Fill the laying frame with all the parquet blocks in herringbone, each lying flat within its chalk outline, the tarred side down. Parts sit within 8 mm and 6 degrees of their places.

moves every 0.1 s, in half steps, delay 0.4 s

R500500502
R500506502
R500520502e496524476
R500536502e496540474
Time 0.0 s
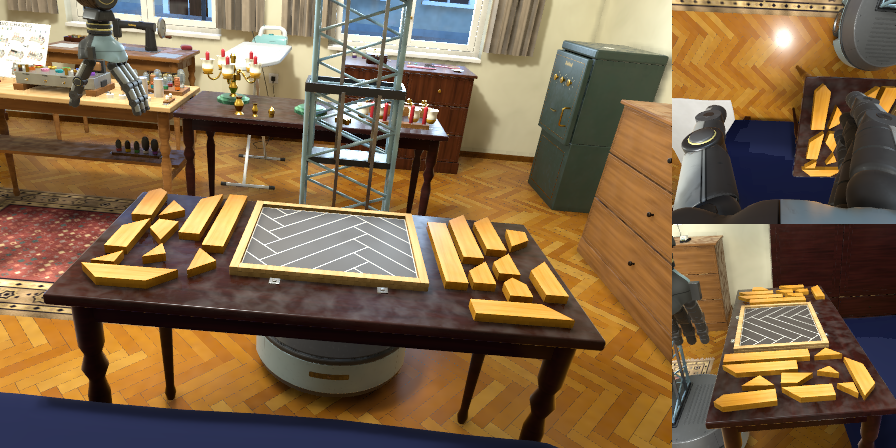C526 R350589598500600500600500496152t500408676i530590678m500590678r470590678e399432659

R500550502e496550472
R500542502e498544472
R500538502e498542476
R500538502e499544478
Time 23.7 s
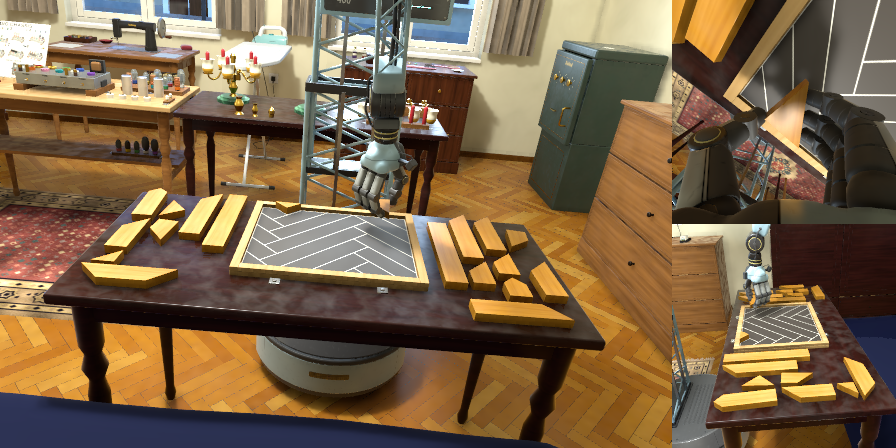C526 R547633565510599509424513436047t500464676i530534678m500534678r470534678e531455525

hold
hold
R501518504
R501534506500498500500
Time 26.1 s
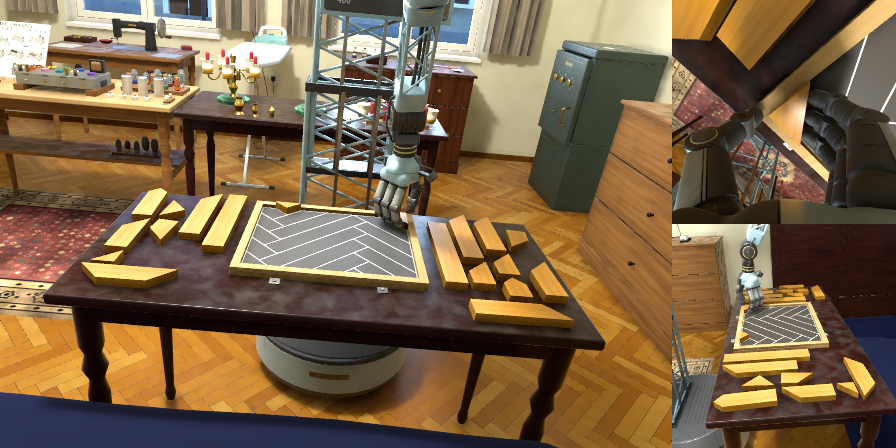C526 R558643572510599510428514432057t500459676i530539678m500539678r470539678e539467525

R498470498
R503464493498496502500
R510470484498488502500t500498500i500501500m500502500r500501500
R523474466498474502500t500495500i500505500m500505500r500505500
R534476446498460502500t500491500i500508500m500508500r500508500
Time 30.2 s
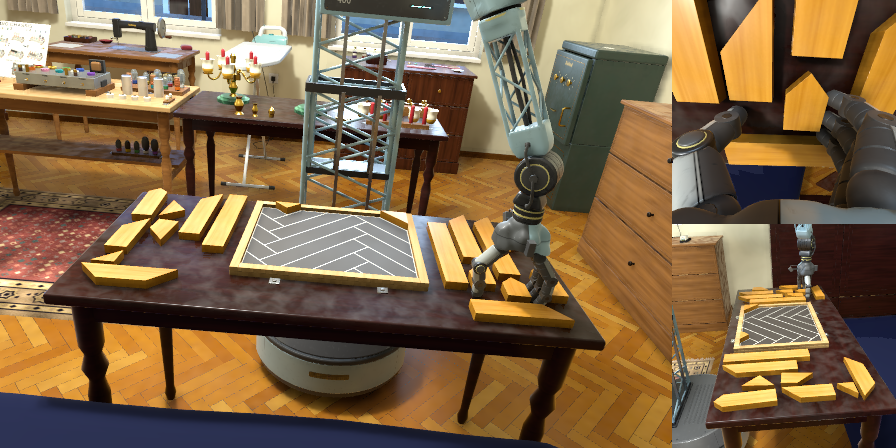C526 R606647487500600499600500497102t500437676i530562678m500561678r470562678e560478529

hold
hold
R500500502500500500500t500504500i500499500m500499500r500498500
R500500502t500508500i500496500m500495500r500495500
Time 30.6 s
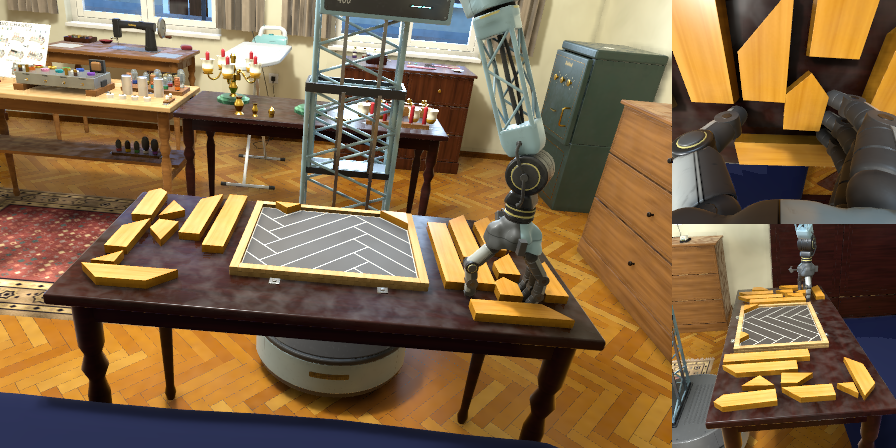C526 R602647487500600499600500497102t500437676i530562678m500561678r470562678e558477529

Rt500511500i500492500m500492500r500491500
Rt500510500i500490500m500490500r500489500
Ri500489500m500489500r500489500
Rt500504500i500489500m500488500r500489500
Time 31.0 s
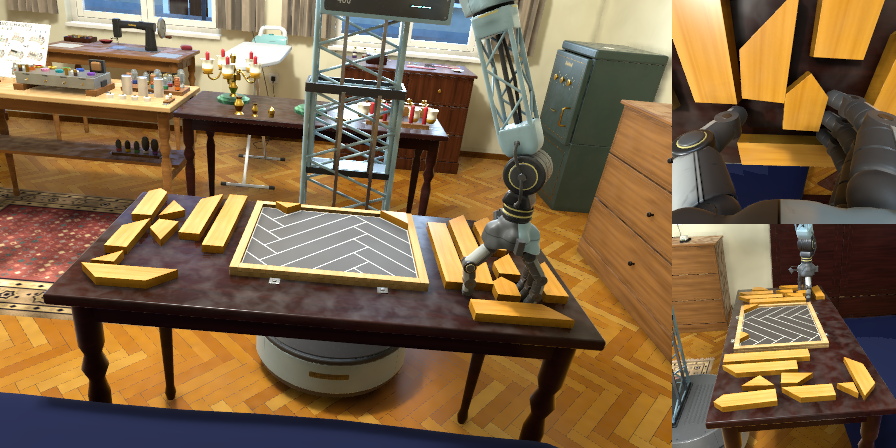C526 R601647487500600499600500497101t500437676i530562678m500561678r470562678e558477529

Rt500504500i500502500m500488500r500488500
Rt500507500m500489500r500490500
Rt500510500m500501500r500495500
Rt500500499i500499500m500500499r500501500
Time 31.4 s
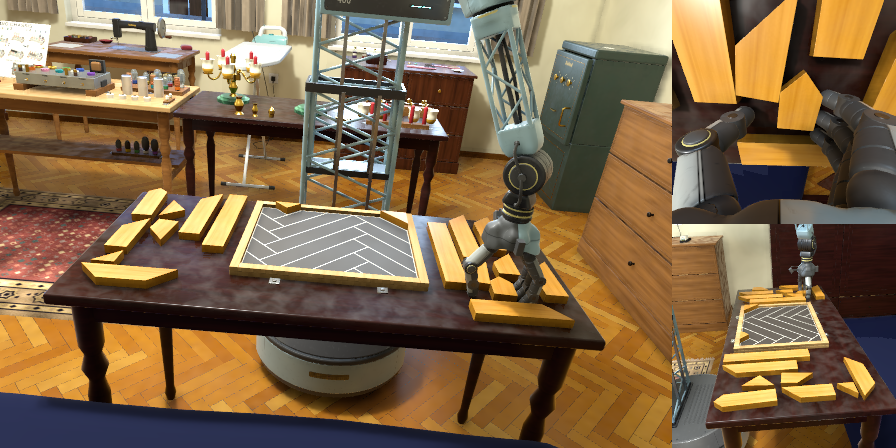C526 R602647487500600499600500497081t500448676i530553678m500552678r470550678e558477529

Rt500501499i500495499m500499499r500500499
Rt500507499i500490499m500492499r500494499
Rt500514498i500489499m500489499r500491499
Rt500501500i500499500m500501500r500499500
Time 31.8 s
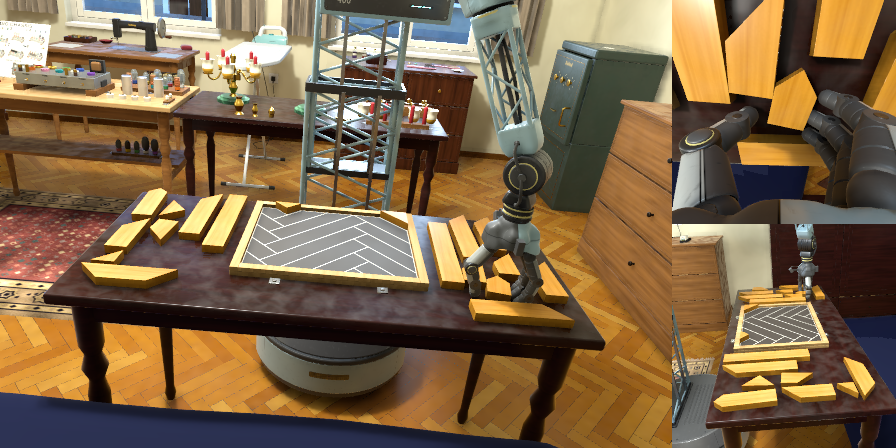C526 R601647487500600499600500497064t500455676i530554678m500542679r470539678e558477529

Rt500500501i500499501r500502501
Rt500501500i500499500m500498500r500500501
Rt500509499i500494500m500493500r500497500
Rt500514497i500492499m500490499r500493499
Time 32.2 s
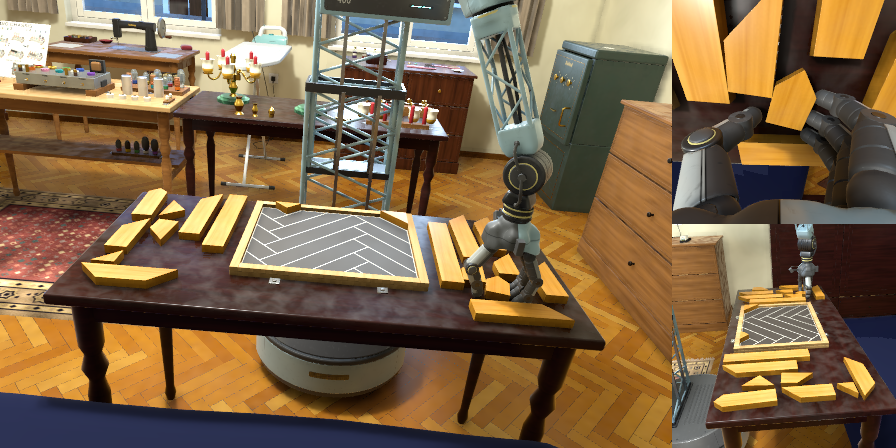C526 R601647487500600499600500497054t500460675i530546678m500537678r470535677e558477529

Rt500513497i500492499m500492499r500493498
Rt500509498r500495499
Rt500505500i500496500m500493499r500498500
Rt500502500i500497500m500494499r500501501
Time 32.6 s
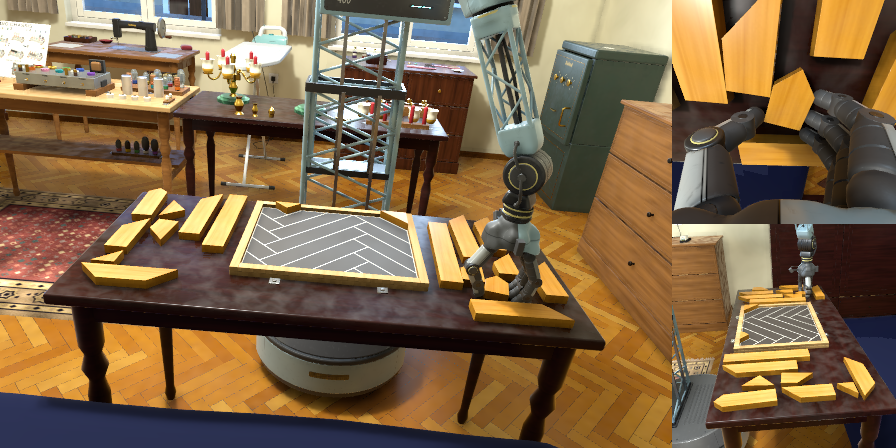C526 R601647487500600499600500497050t500463675i530544678m500537678r470534678e558477529

Rt500501500i500498500m500495499r500502501
Rt500501500i500499500m500496500r500502501
Rt500500501r500502501
Ri500499500m500497500
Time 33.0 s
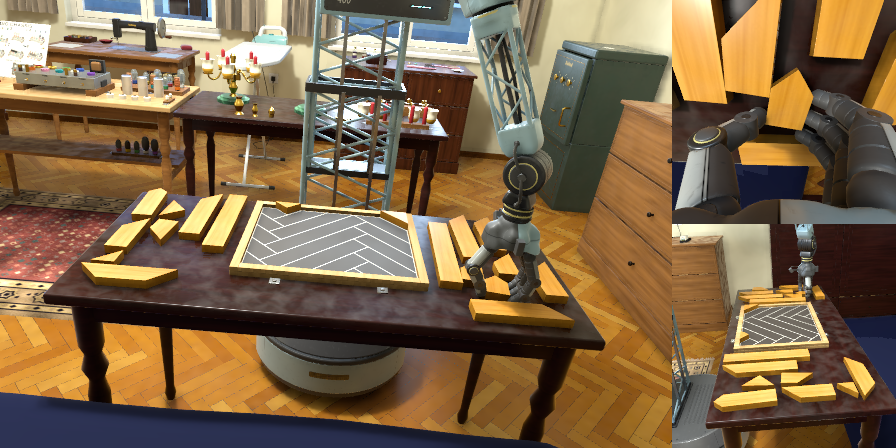C526 R602647487500600499600500497048t500465675i530542678m500537678r470528677e558477529

R501500504i500501500r500502500
Rt500500499
Ri500499500
Ri500499500
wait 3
Rt500500501
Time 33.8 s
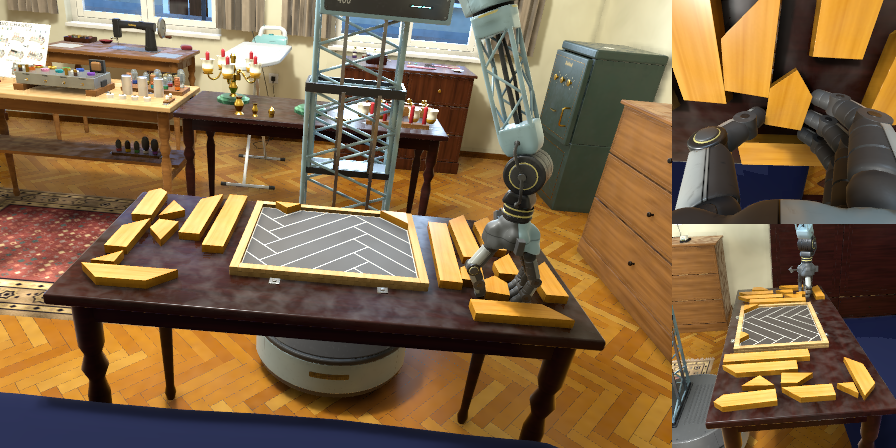C526 R602647487500600499600500497050t500463675i530542678m500536678r470532678e558476529

Rt500501500
Rt500506500i500497500m500495499r500497500
Rt500512498i500495500m500492499r500495499
Rt500515496i500493499m500490498r500493498
hold
Rt500514496i500491498m500487497r500495499
Rt500513497
hold
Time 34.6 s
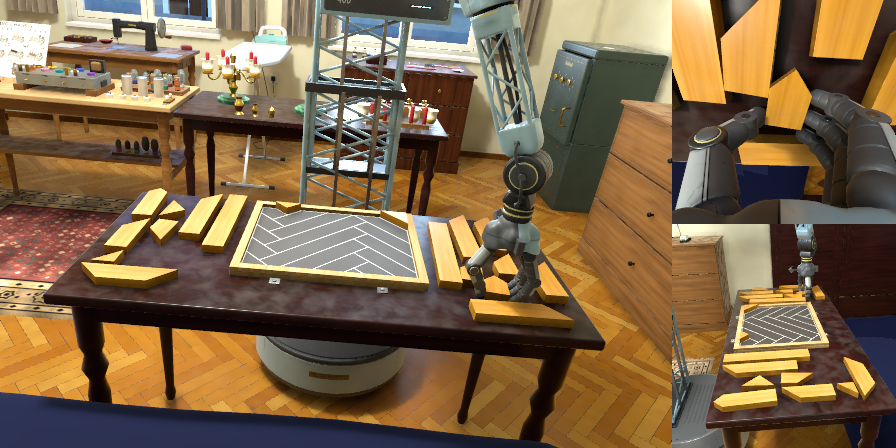C526 R602647487500600499600500497048t500465676i530541678m500536678r470529677e558476529

Ri500492499
R500498502
R498484502
R499466504
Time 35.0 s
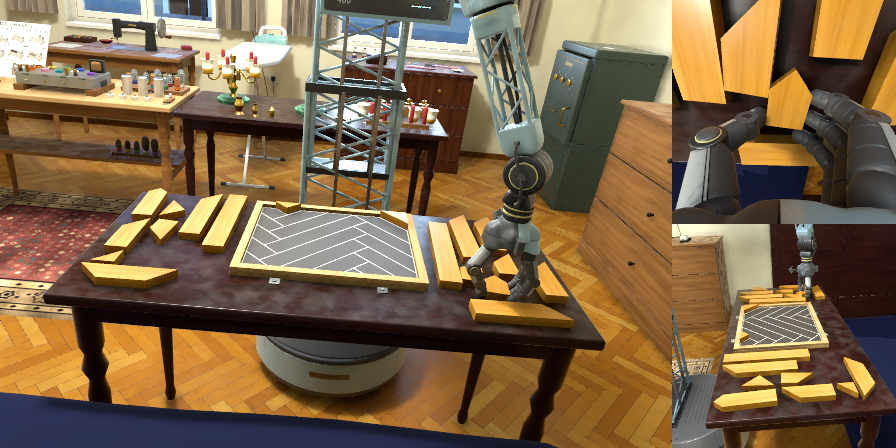C526 R602647487500600499600500497047t500466675i530540678m500536678r470523676e558476529

R491448509500498500500
R478438516500496498500
R454444528500492498500
R430456542501488496500
R408472555501482494500
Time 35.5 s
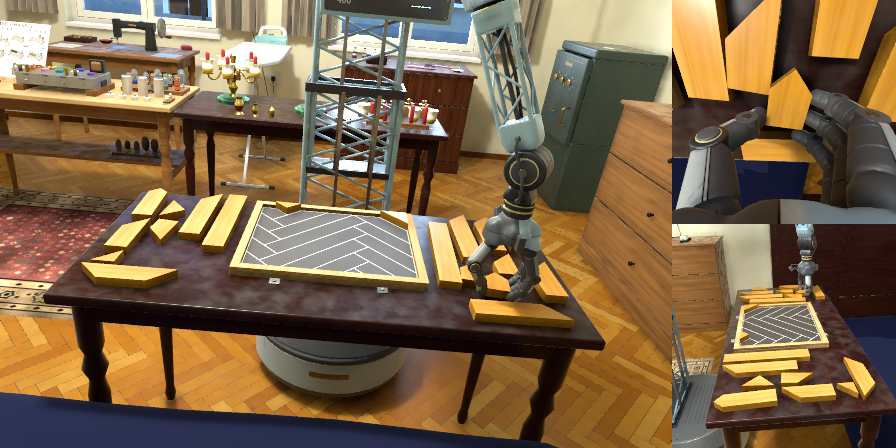C526 R601644487500600499600500497047t500466675i530540678m500536678r470523676e558473529

R395484563501478494500
R391490568501478494500
R391492568501478494500
R389494568503478493500
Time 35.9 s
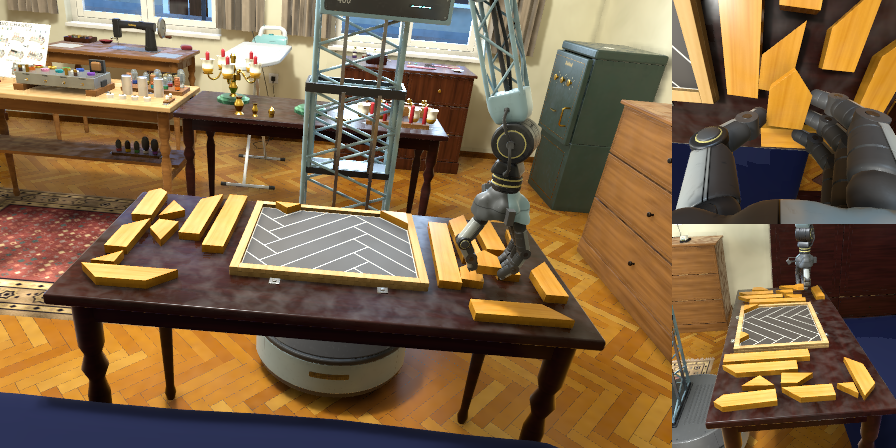C526 R590631493503600499600497504047t500466675i530540678m500536678r470523676e549454528

R390496570503478493500
R390498570503478493500
R392500570503478493500
R392502572505478493500
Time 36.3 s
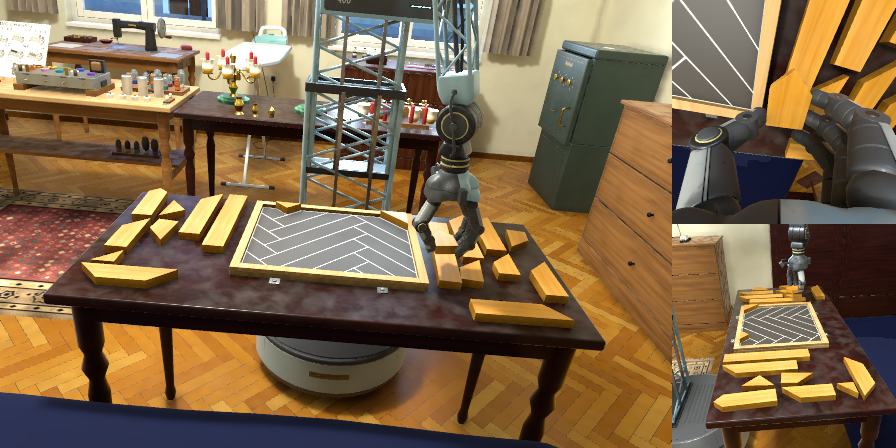C526 R570629505508600500598493519047t500466675i530540678m500536678r470523676e540447528

R390506574505478493500
R394508574505478493500
R398508569503478493500
R399508565503480495500e305532537
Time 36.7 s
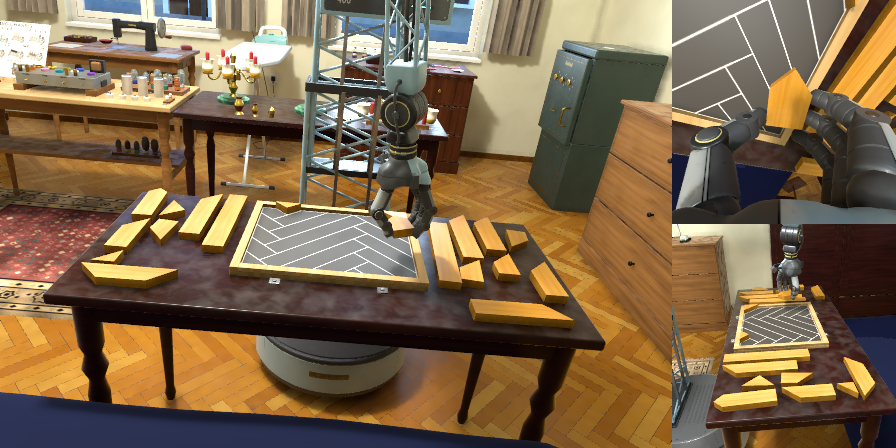C526 R546628519513599503593487535047t500466675i530540678m500536678r470523676e525443528

R401510564503480495500e305534547
R402512568505480493500e307536559
R397512567505478493500e319536569
R392514572505476495500e332538577
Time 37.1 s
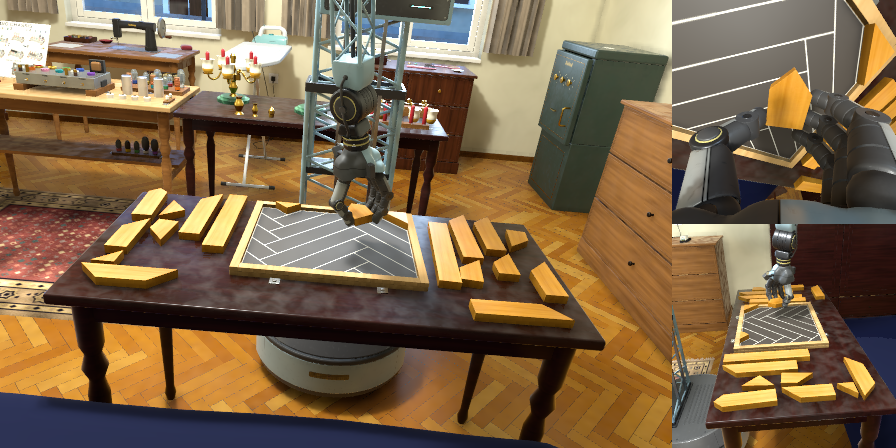C526 R520628534517598508584481551047t500466675i530540678m500536678r470523676e492445531

R387514569505478495500e356532578
R397514563503480495500e376530576
R408514557503482495500e387532579
R423512549504484497500e413528566
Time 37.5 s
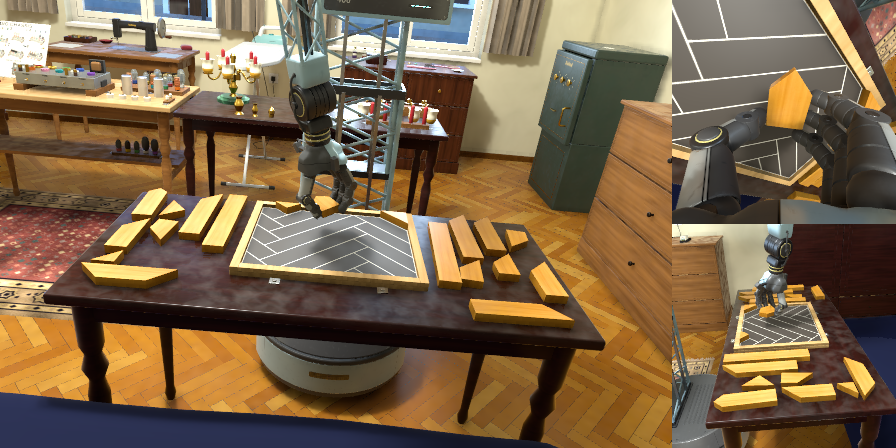C526 R502630545519597514576477561046t500466675i530540678m500536678r470523676e468448539

R445508533504490497500e439522550
R471504519502494500500e470516525
R489504510
hold
